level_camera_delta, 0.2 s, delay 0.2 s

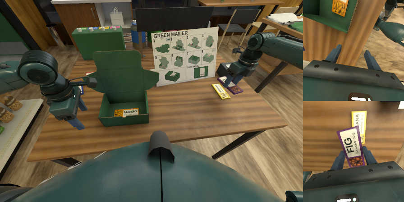R 409 400 452, 0 100 1, 94 0 33, 54. L -254 363 227, 0 100 0, 23 0 -97, 71. Base. Head 3 50. Camera 515, 0 77 64, 100 0 0

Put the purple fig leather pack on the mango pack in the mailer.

R501500500500500500497 L501500500 B479555562 E500500
